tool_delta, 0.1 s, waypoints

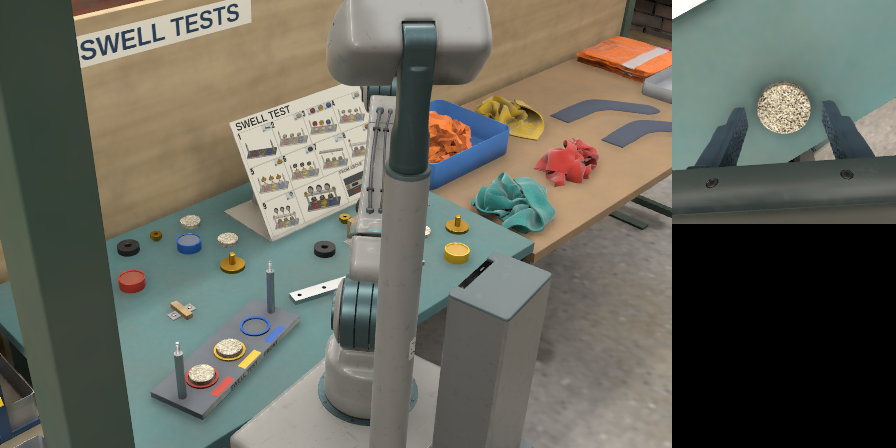R 134 1098 1480, 0 100 0, 98 0 18, 65. Base. Camera 1967, 1 53 85, 100 -2 0

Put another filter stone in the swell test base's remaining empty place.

R500500512500500499500 B500500500
